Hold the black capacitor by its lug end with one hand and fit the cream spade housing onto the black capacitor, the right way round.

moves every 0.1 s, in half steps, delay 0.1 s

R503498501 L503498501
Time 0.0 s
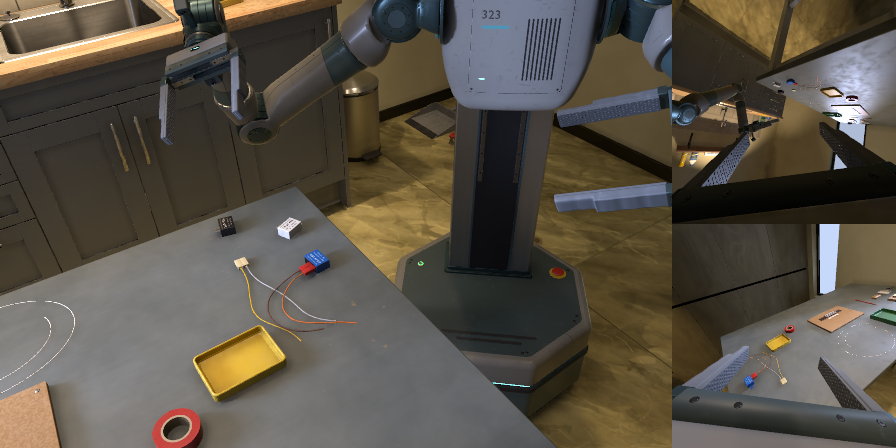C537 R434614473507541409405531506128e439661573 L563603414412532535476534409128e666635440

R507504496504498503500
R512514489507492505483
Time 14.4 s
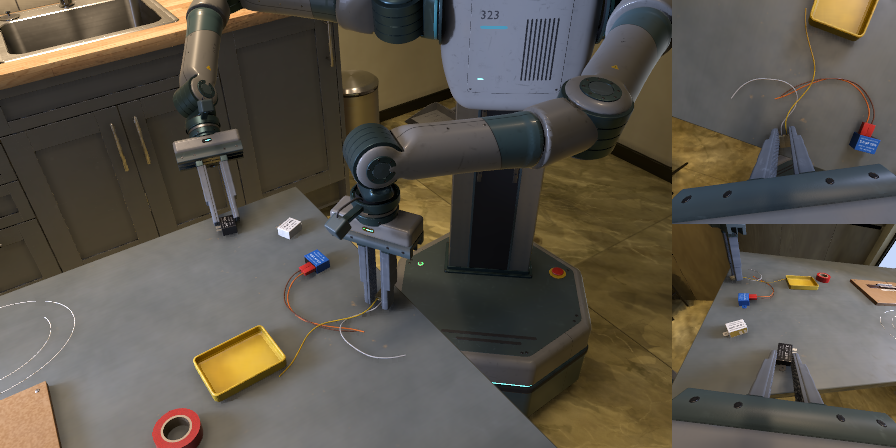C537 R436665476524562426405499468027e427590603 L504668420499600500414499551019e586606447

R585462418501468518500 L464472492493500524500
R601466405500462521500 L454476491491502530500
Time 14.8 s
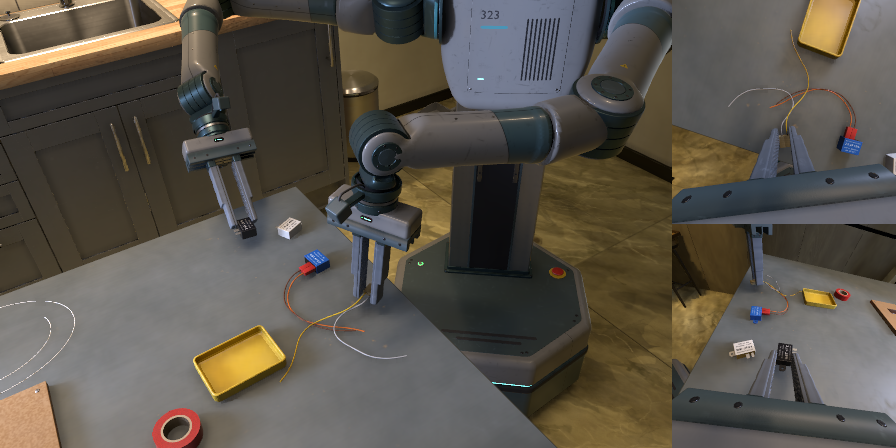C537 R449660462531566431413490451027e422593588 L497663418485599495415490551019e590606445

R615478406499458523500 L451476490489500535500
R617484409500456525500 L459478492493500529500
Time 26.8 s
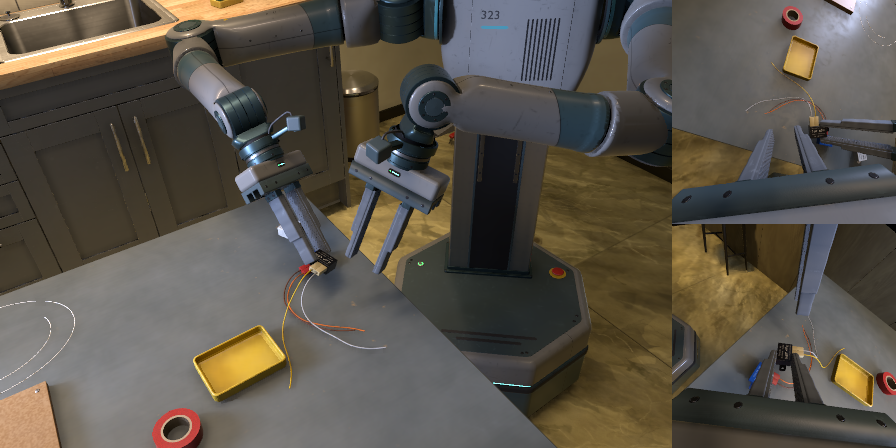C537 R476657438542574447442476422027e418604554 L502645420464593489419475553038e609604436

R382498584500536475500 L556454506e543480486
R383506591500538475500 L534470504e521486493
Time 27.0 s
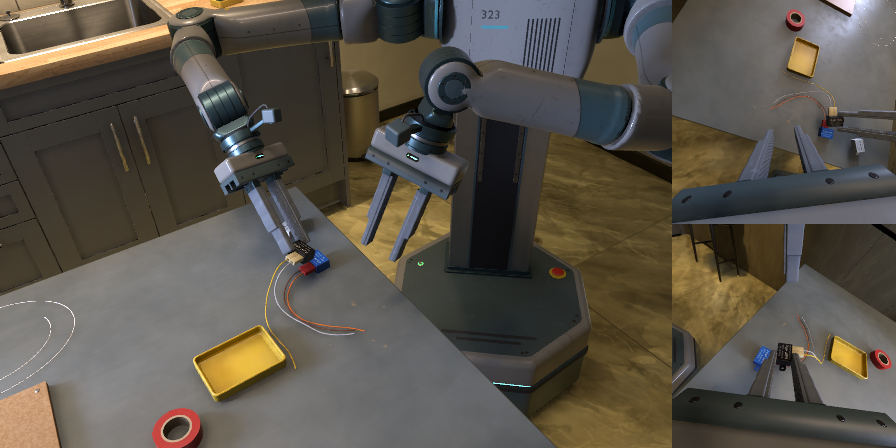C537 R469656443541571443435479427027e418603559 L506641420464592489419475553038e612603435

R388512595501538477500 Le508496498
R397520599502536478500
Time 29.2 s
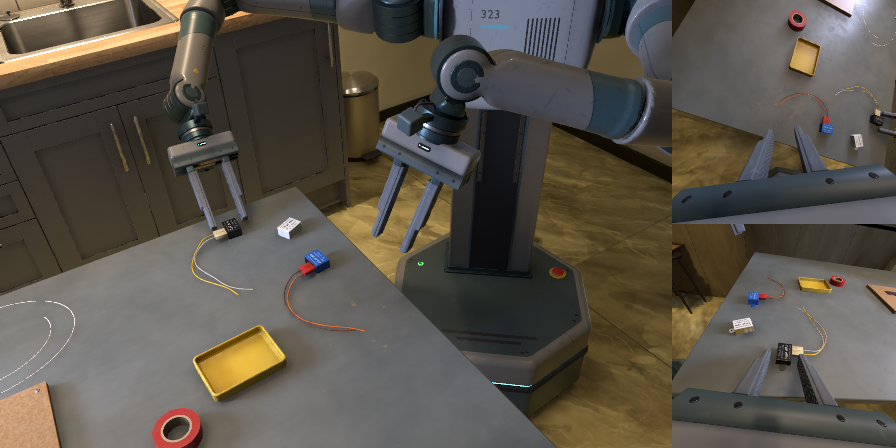C537 R435666476533562429409500458050e427590602 L509639421464593489419475553038e615601434

R488432532
R488416536
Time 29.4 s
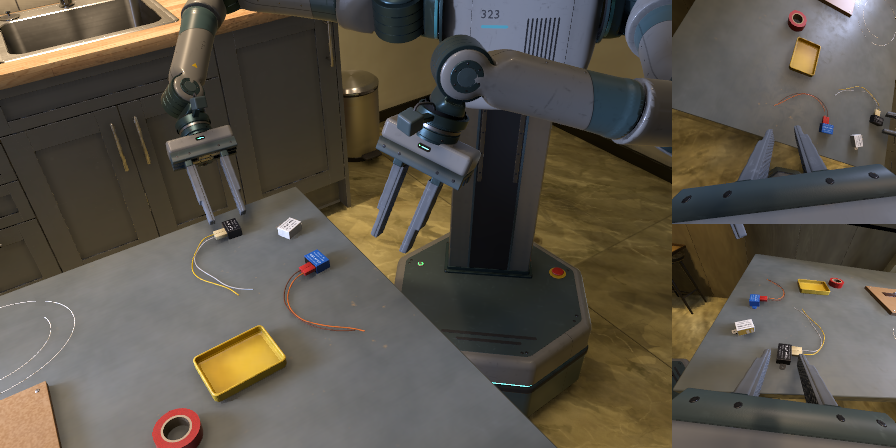C537 R435663478533562429409500458050e427590604 L509639421464593489419475553038e615601434

R486404537
R487400534
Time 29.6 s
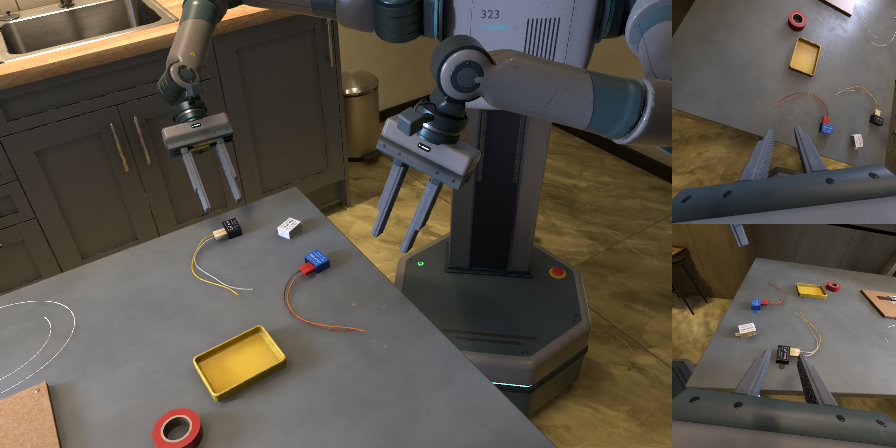C537 R433657481533562429409500458050e429588608 L509639421464593489419475553038e615601434

R490414528
R494434522
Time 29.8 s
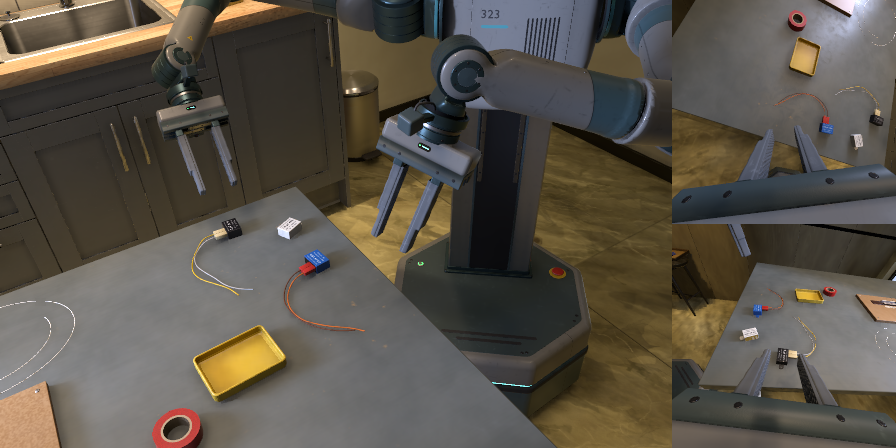C537 R432649484533562429409500458050e432586611 L509639421464593489419475553038e615601434

R498460513
hold
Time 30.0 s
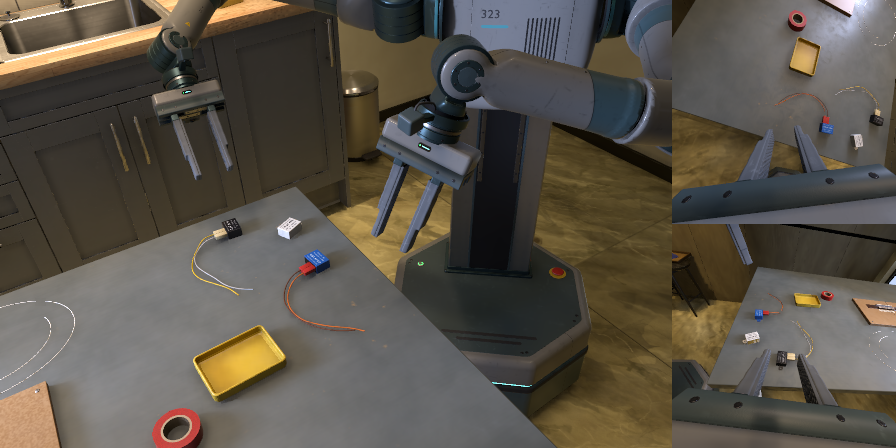C537 R431643485533562429409500458050e433584614 L509639421464593489419475553038e615601434

hold
hold
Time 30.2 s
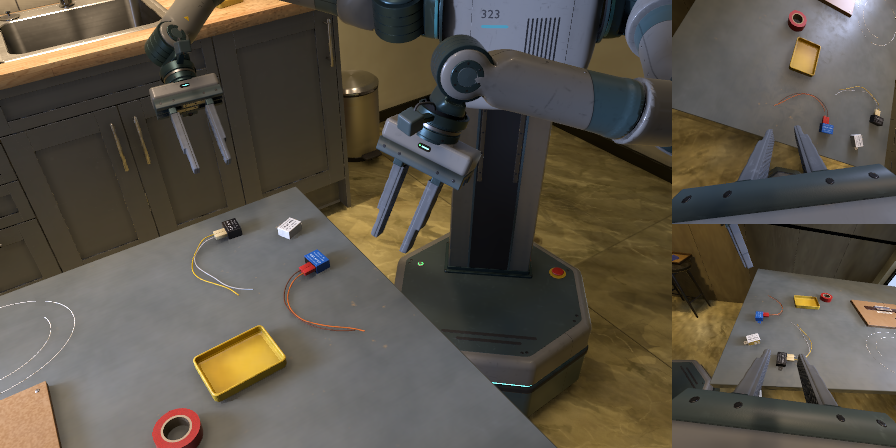C537 R431641486533562429409500458050e434584614 L509639421464593489419475553038e615601434

hold
hold
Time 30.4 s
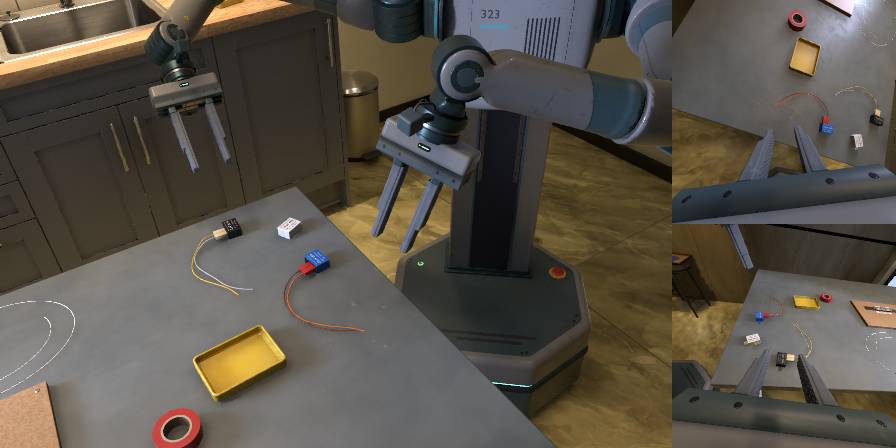C537 R431641486533562429409500458050e434584614 L509639421464593489419475553038e615601434

hold
hold
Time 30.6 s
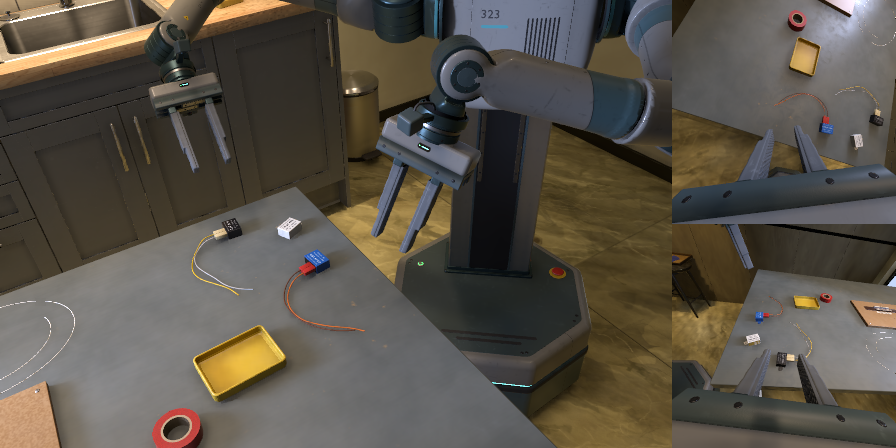C537 R431641486533562429409500458050e434584614 L509639421464593489419475553038e615601434

hold
hold
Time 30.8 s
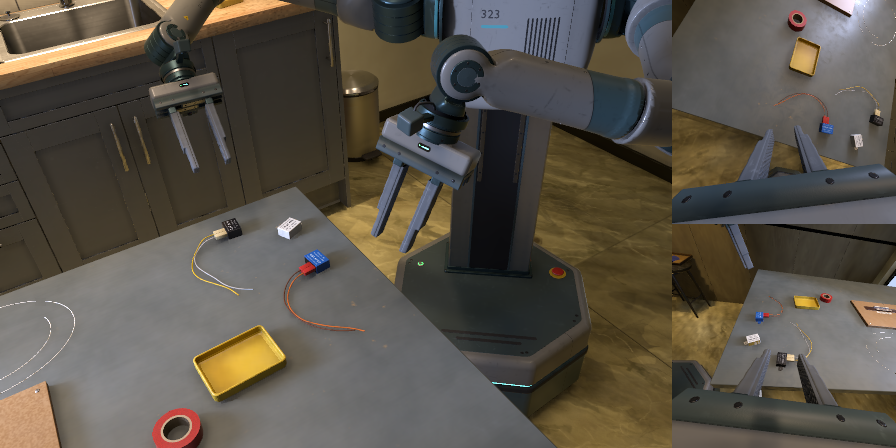C537 R431641486533562429409500458050e434584614 L509639421464593489419475553038e615601434

hold
hold
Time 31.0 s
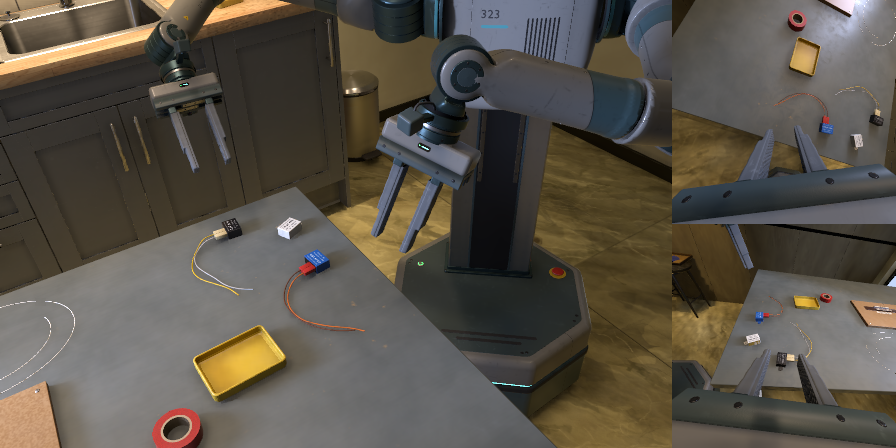C537 R431641486533562429409500458050e434584614 L509639421464593489419475553038e615601434

done
